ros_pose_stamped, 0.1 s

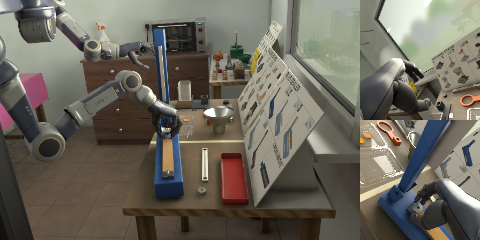R 494 54 84, -1 0 -100, 96 29 -1, 26, tips 17 27 125, 24 68 126, 6 68 125, -10 40 62, -21 39 56. L 451 379 273, 69 18 -71, -68 -18 -71, 48, tips 15 -15 124, 24 -78 125, 6 -79 125, -10 -40 66, -21 -39 59. Base. Camera 511 -1008 554, 3 93 -37, 100 -6 -7
right_pose: {position: {x: 0.4944, y: 0.0542, z: 0.0835}, orientation: {x: -0.597, y: -0.802, z: 0.002, w: 0.002}}
right_gripper: {position: 0.0263}
right_thumb: {thumb_x: 0.0165, thumb_y: 0.0267, thumb_z: 0.1250}
right_index: {index_x: 0.0243, index_y: 0.0681, index_z: 0.1256}
right_middle: {middle_x: 0.0065, middle_y: 0.0679, middle_z: 0.1253}
right_ring: {ring_x: -0.0096, ring_y: 0.0399, ring_z: 0.0619}
right_little: {little_x: -0.0210, little_y: 0.0393, little_z: 0.0564}
left_pose: {position: {x: 0.4512, y: 0.3789, z: 0.2735}, orientation: {x: -0.731, y: 0.564, z: -0.234, w: 0.304}}
left_gripper: {position: 0.0481}
left_thumb: {thumb_x: 0.0151, thumb_y: -0.0152, thumb_z: 0.1241}
left_index: {index_x: 0.0236, index_y: -0.0779, index_z: 0.1252}
left_middle: {middle_x: 0.0058, middle_y: -0.0786, middle_z: 0.1250}
left_ring: {ring_x: -0.0101, ring_y: -0.0404, ring_z: 0.0659}
left_little: {little_x: -0.0210, little_y: -0.0392, little_z: 0.0591}
base: {forward: 0.0000, left: 0.0000, turn_left: 0.000}

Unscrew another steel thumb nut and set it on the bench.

right_pose: {position: {x: 0.4961, y: 0.0541, z: 0.0831}, orientation: {x: -0.767, y: -0.642, z: 0.002, w: 0.003}}
right_gripper: {position: 0.0141}
right_thumb: {thumb_x: 0.0155, thumb_y: 0.0339, thumb_z: 0.1244}
right_index: {index_x: 0.0233, index_y: 0.0617, index_z: 0.1256}
right_middle: {middle_x: 0.0065, middle_y: 0.0627, middle_z: 0.1253}
right_ring: {ring_x: -0.0096, ring_y: 0.0399, ring_z: 0.0653}
right_little: {little_x: -0.0210, little_y: 0.0393, little_z: 0.0588}
left_pose: {position: {x: 0.4521, y: 0.3790, z: 0.2731}, orientation: {x: -0.731, y: 0.564, z: -0.234, w: 0.304}}
left_thumb: {thumb_x: 0.0152, thumb_y: -0.0150, thumb_z: 0.1242}
left_index: {index_x: 0.0236, index_y: -0.0781, index_z: 0.1252}
left_middle: {middle_x: 0.0058, middle_y: -0.0788, middle_z: 0.1250}
left_ring: {ring_x: -0.0102, ring_y: -0.0407, ring_z: 0.0661}
left_little: {little_x: -0.0214, little_y: -0.0391, little_z: 0.0590}
base: {forward: -0.0002, left: -0.0002, turn_left: 0.000}
